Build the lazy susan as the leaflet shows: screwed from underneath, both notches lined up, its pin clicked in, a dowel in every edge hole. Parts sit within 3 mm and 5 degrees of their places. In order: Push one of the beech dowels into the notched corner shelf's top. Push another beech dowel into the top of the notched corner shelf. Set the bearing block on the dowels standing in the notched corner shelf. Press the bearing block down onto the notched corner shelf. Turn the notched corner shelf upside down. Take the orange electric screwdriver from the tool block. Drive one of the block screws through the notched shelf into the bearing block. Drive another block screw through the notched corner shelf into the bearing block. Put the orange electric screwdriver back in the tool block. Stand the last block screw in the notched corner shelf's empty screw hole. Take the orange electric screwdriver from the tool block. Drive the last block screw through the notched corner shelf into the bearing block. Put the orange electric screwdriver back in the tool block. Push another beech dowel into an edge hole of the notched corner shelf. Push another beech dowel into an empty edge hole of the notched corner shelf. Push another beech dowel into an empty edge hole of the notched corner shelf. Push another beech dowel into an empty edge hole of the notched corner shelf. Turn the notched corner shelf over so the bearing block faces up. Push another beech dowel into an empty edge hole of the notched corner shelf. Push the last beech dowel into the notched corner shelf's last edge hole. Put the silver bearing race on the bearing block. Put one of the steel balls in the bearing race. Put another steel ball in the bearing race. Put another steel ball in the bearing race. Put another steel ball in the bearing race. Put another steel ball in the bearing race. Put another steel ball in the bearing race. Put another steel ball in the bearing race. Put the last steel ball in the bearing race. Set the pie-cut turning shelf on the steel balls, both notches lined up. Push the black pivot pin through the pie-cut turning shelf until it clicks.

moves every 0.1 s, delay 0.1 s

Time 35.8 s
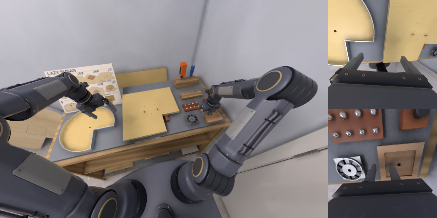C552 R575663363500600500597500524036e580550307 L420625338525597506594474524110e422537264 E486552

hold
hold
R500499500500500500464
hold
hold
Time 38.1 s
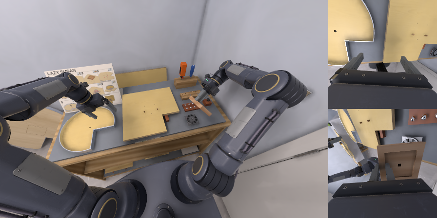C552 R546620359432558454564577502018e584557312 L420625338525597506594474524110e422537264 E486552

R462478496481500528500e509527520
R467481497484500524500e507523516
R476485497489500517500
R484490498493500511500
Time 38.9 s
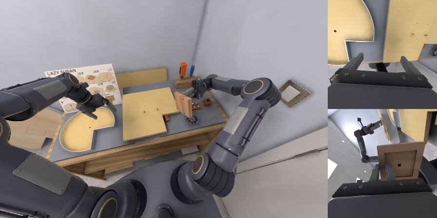C552 R527609357417500444519594472018e587570323 L420625338525597506594474524110e422537264 E486552

R500500499499500500500
hold
hold
R485504500505500493500
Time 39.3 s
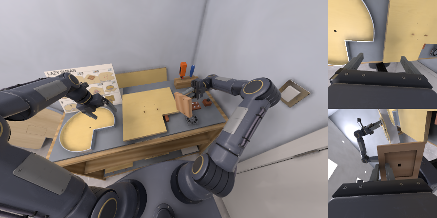C552 R527609357417500444519594472018e587571323 L420625338525597506594474524110e422537264 E486552

R469510503510500486500
R456516505515500477500
R450520507519501471500
R449520508522500467500
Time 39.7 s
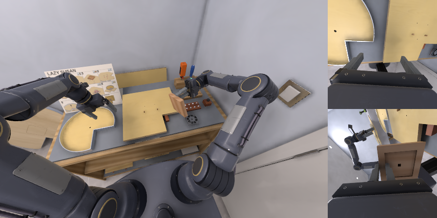C552 R515613359420523445538591484018e581565323 L420625338525597506594474524110e422537264 E486552

R450520509523500466500
R450520510523500466500
R451520511523501467500
R449525512522501468500
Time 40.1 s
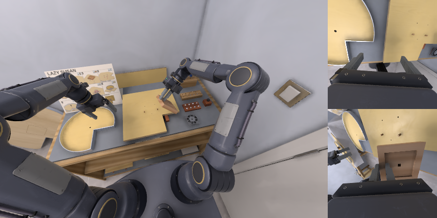C552 R494623363445574461577563511018e563554321 L420625338525597506594474524110e422537264 E486552

R450530512519501471500
R454536511517500475500
R460539509515500479500
R470533506511500484500
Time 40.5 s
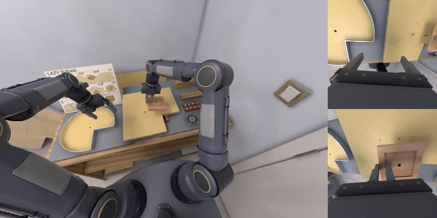C552 R473636368482598487595520523018e536553323 L420625338525597506594474524110e423537264 E486552

R481523504508501489500
R492512502504501494500
R498504500
hold
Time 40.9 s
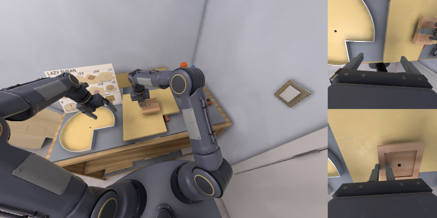C552 R463646370499600500597501524018e519558323 L420625338525597506594474524110e423537264 E486552

hold
hold
R501499499501500499500
hold
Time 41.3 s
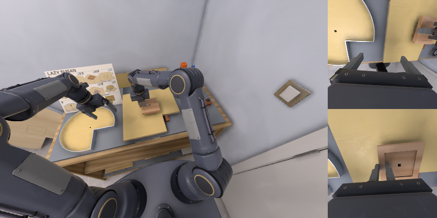C552 R463647371499600500597501524018e519559323 L420625338525597506594474524110e423537264 E486552

hold
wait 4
R502498499
hold
R502499500
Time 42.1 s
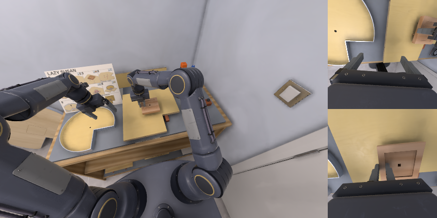C552 R463647370500600500597500524018e519558323 L420625338525597506594474524110e423537264 E486552

hold
hold
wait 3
R501503499499499500500
R501507499
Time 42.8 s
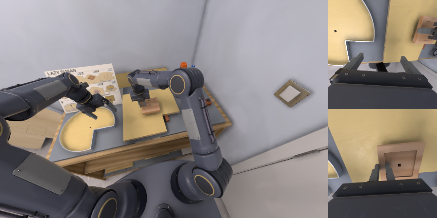C552 R463647371500600500597500524018e519558323 L420625338525597506594474524110e423537264 E486552

R501508500
R501506500
R502505499
R502504499
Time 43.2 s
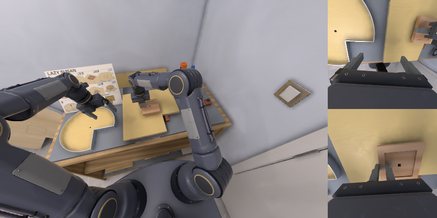C552 R463651371500600499597501525018e518560324 L420625338525597506594474524110e423537264 E486552

hold
R501502499
hold
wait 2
R501499499500500500500
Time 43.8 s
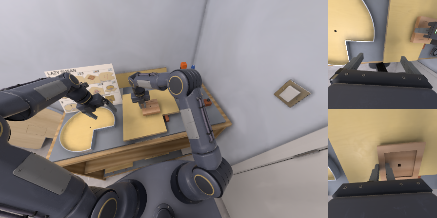C552 R463651371500600500597500525018e518560325 L420625338525597506594474524110e423537264 E486552

hold
hold
hold
R501499499500500500518
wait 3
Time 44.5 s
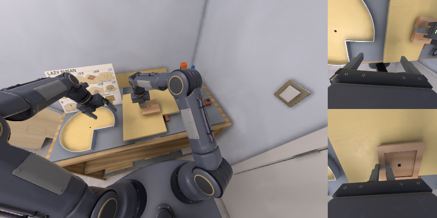C552 R463651371500600500597500525018e518560324 L420625338525597506594474524110e423537264 E486552

hold
hold
R501496499 L505501502500500499460
R503487499500500501500 L513504508500500498460
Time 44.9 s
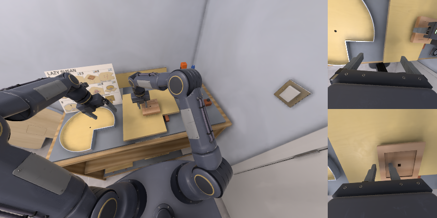C552 R464651371500600500597500525036e518560324 L420625338525597506594474524110e423537264 E486552

R511481500499500505464 L524507516501500498460
R528484500497500513500 L535510523501500497500
R542491500495500520500 L543512528501500496500
R548499501494500523500 L548514532502500495460
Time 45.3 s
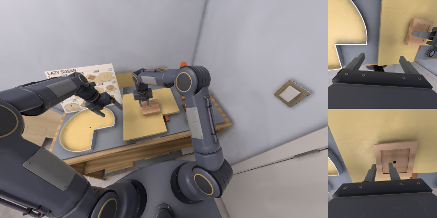C552 R469645371492600498597509525036e527556324 L429629344528596507593471524096e425539270 E486552

R542504500494500520500 L547515532502500495460
R532506500496500515500 L546516531502500495460
R520505500498500510500 L544518528502500495460
R509502499499500505500 L541522521502500495462
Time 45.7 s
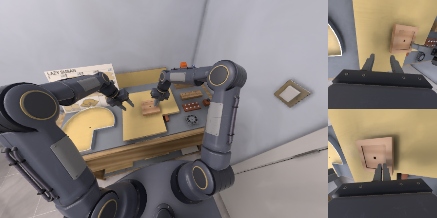C552 R486646372463592490590538523000e552555324 L449636358535593508590464523038e430544284 E486552

L535524514501500496500
L525520507501500497500
L516514503
L507506500
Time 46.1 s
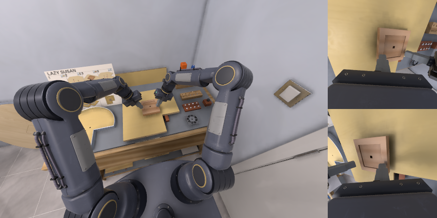C552 R489647372459590489588543522000e555555324 L464645366540591510588458522000e434550293 E486552

hold
hold
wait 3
R499499499 L499499499
hold
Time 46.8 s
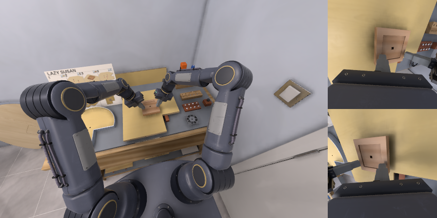C552 R488647372459591489588542522000e555555324 L466647366541591510588458522000e435551294 E486552

hold
hold
R500506499 L500506499
R500512499 L499512499
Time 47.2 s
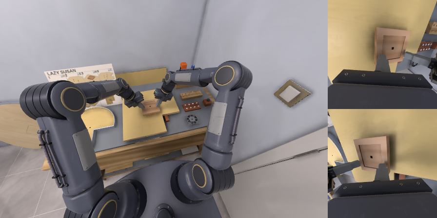C552 R488647372459591489588542522000e555555324 L466647366541591510588458522000e435551294 E486552

R500512499 L499512499
R500510499 L499509499
R500512499 L499512499
R500514499 L499513499
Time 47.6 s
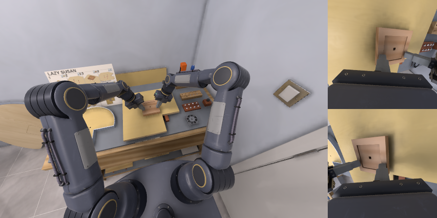C552 R488651372459590490588543523000e555557327 L465651367541590510588457522000e434552297 E486552

R500516499 L499515499
R500517499 L499517499
R500519499 L499518499
R500521499 L499520499
